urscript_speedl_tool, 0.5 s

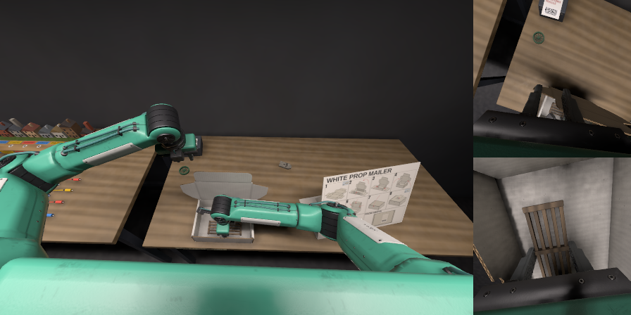R -50 766 241, 1 100 0, 3 0 100, 57. L -183 445 377, -6 95 31, 99 1 16, 35. Base. Camera 782, 0 76 65, 100 0 0

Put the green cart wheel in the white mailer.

speedl(in_tool([-0.001, 0.000, -0.019, 0.01, -0.01, 0.00]), a=5) # right
rq_move(97) # right
speedl(in_tool([0.000, 0.000, 0.000, 0.00, 0.00, 0.00]), a=5) # left
rq_move(173) # left
set_base([0.000, 0.000, 0.000])
